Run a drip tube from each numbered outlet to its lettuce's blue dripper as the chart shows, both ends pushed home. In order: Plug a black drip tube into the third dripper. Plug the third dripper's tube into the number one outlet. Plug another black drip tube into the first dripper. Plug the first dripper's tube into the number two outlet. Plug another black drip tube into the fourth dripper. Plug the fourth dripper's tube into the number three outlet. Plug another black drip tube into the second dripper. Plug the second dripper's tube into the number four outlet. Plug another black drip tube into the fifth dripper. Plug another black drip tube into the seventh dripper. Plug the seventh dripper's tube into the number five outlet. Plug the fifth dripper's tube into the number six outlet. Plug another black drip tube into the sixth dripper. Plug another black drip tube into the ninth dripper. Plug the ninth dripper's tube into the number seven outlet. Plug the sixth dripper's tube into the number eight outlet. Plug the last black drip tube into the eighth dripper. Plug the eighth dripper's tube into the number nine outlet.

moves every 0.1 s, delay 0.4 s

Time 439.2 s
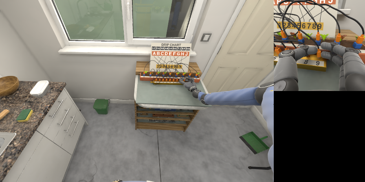C547 R625703486491519598600505508009t500483659i515512660m485516660e649597336

Rt500504498i500498498m500498499
Rt500506498i500497498m500496499
Rt500505498
hold
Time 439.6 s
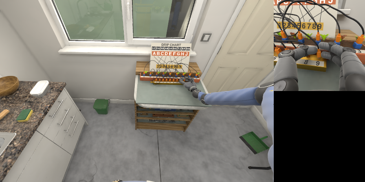C547 R625702486491519598600505508006t500483659i515506660m485516660e649597336

Rt500505498i500496498m500495499
R500500499t500508495i500494496m500493497
R500503499t500510495i500493496m500492497
R499507498t500511494i500492495m500491496
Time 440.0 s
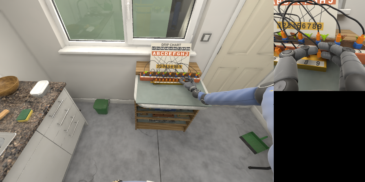C547 R625702486491519598600505508003t500485658i515505660m485515659e649597336

R499511498t500512493i500491495m500490495
R499514499t500514492i500489494m500488494
R499516499t500515491i500488493m500487493
Rt500517490i500487492m500485493
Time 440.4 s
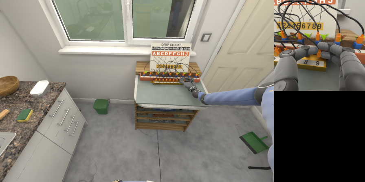C547 R626703486491519598600505508001t500486658i515504659m485514659e649597337

R500511499
R500505499
R500499499
R500498499m500485492
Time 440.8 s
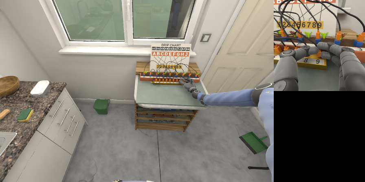C547 R626705487491519598599506508000t500487657i515503659m485514659e648600338

R499498499
Rt500517489
hold
R499497498500500500500
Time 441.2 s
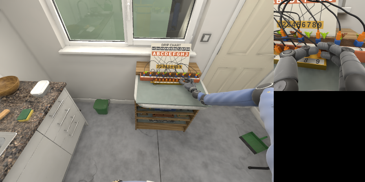C547 R626704486491520598599506508000t500487657i515503659m485514659e649599338

hold
Ri500486492
hold
hold
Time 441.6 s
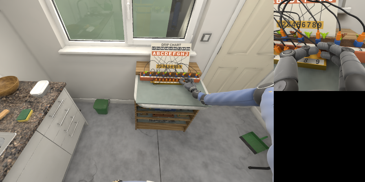C547 R625704486491520598600506508000t500487657i515503659m485514659e649598336

Rt500512492i500493494m500490494
Rt500497499i500510499m500503498
Rt500484502i500522501m500514501
Rt500480503i500524501m500516501
Rt500481503i500519501m500513501
Rt500486502
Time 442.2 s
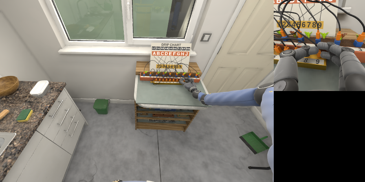C547 R625704485491520598600506508000t500487657i515504659m485514659e649598336

Rt500489502i500504500m500502500
hold
Rt500494501
Rt500496501
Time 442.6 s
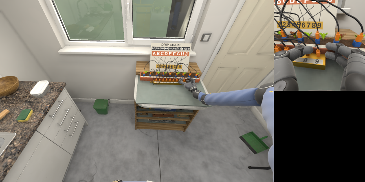C547 R626703485491520598599506508038t500469659i515529660m485530660e649598336

Rt500497502
Rt500498502
Rt500498503
Rt500499503
R497498500500502499500
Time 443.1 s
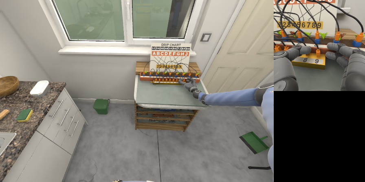C547 R626704485490520598599506508043t500465657i515531660m485531660e649598336

R498497498500504499500t500499503
R498493494500506499500
R498487489500509500500t500499502
R498479485500513500500
R499473482500516500500t500502498
